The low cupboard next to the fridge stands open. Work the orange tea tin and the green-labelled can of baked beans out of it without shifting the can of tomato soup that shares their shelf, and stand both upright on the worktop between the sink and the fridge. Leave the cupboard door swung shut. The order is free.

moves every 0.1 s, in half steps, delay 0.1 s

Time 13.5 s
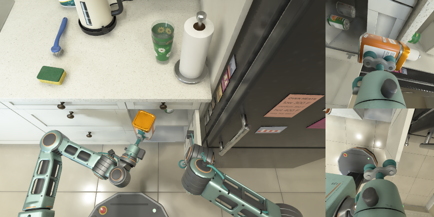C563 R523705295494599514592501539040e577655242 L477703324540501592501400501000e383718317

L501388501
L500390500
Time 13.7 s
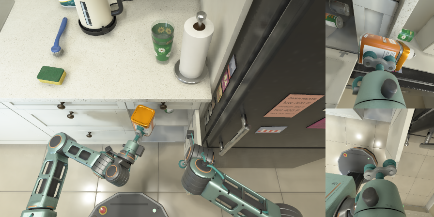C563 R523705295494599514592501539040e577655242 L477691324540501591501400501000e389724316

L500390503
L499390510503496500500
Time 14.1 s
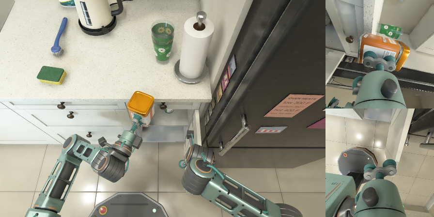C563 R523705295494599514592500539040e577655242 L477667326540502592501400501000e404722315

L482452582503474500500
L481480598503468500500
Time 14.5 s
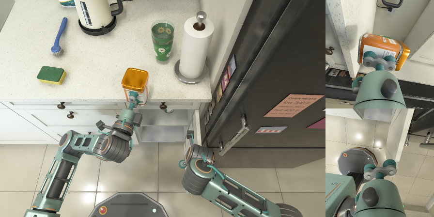C563 R523705295494599514592500539040e577655242 L474655342522501598501400501000e403710315

L477514608500466500500
L478518601501468501500
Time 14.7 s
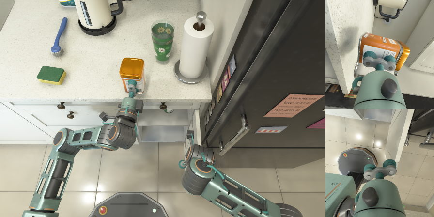C563 R523705295494599514592501539040e577655242 L472656354508501600500400501000e400705316

L481530578503474500500
L487538551501482499500
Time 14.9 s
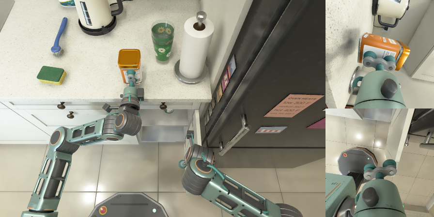C563 R523705295494599514592500539040e577655242 L470658365496501600501400501000e400701315

L494538527
L497530509
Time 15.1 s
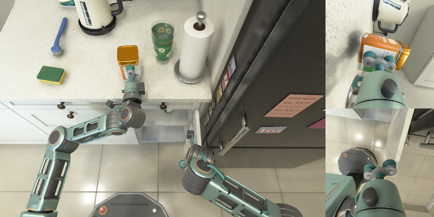C563 R523705295494599514592501539040e577655242 L468662371489501599500400501000e399700315

L497522500
L499516499500498500530
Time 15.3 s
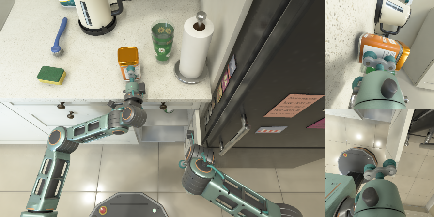C563 R523705295494599514592501539040e577655242 L468665372488501599500400501000e398701316

hold
hold
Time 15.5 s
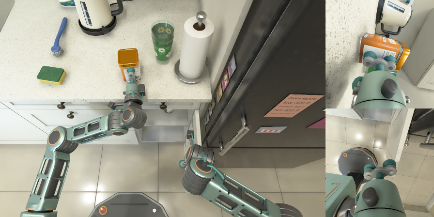C563 R523705295494599514592501539040e577655242 L468667372488501599500400501000e398701316

L499502501500500500500
hold
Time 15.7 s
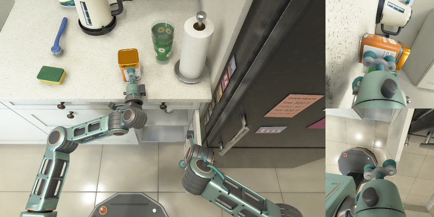C563 R523705295494599514592501539040e578655242 L468667372488500599500400500040e398701316

hold
R503500506507496501500 L504496476
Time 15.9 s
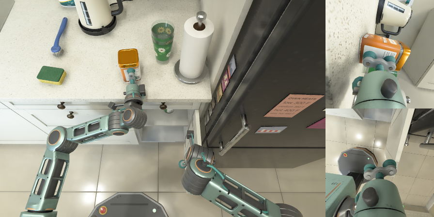C563 R523705295494599514592501539040e578655242 L468667372488500599500400500040e397701316

R506502511514494502500 L506492448500502500500
R509502514520490505500 L505492419497510500500
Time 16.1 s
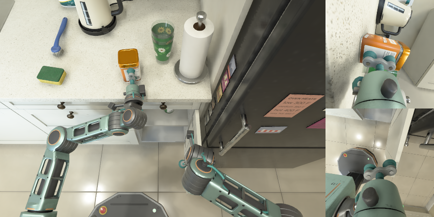C563 R523705296493599515592500540040e578656241 L468667371488500599500400500040e397701316

R510502515521488507500 L499500408494518500500
R510504518520488511500 L497512417492526500500
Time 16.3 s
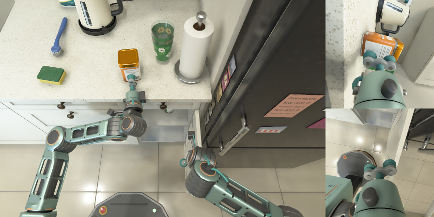C563 R524705297491597522590499543040e581659240 L469666362491501600500400501040e396701316

R510504518520488514500 L498528432487532499500
R510504518519488515500 L513554452483530500500
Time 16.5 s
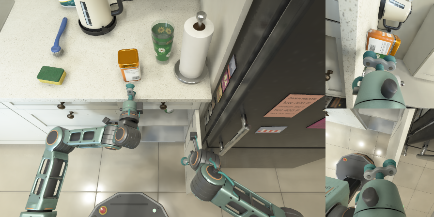C563 R525706299486595529588499547040e585665239 L468667352501504600501400504040e395705316

R509504517517488517500e535572498 L532580467480524503500
R509504517515486519500e533576501 L548594482480514503500
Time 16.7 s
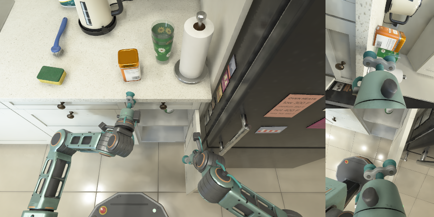C563 R527706301479591535586500551040e589671238 L469673347513510599501400510040e396715317

R513504515513486521500e528576496 L554598496480506503500
R516506510510490521500e527578492 L554596502480504503500
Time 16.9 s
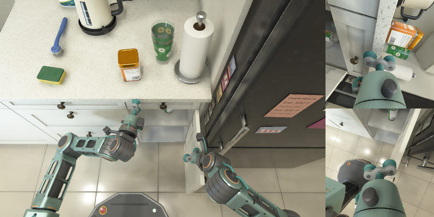C563 R528707303470587539583503555040e592680238 L474683344519518597504402517040e399723316

R520512502509492522500e524586487 L552598503480504503500
R530520492508496524500e522598474 L550600506483506503500
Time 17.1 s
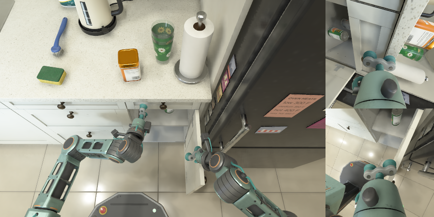C563 R529707304462583541580508559040e595688238 L480693345520525595505403524040e402728314

R541528481508502527500 L547602509486508503500
R547532471505508527500e511612447 L537602513492510503500
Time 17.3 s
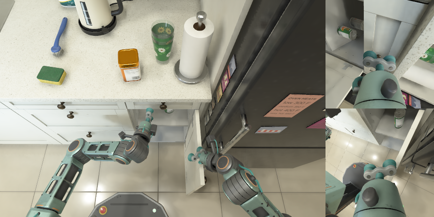C563 R532709304454578543578513561040e598699235 L486705345521531593507405531040e405734312

R553536465503512525500e501602432 L529606516494512503500
R554538460502514521500e491590420 L519608524500514500500
